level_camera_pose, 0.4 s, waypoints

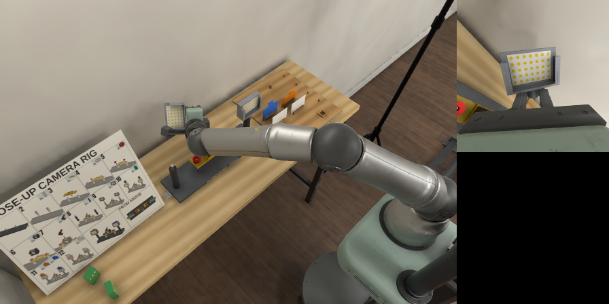R -119 851 748, -24 48 84, 1 -87 50, 22. Base. Camera 1060, 1 82 58, 100 -1 0
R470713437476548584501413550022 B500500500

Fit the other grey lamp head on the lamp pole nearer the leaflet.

R466713426467534588543423547012
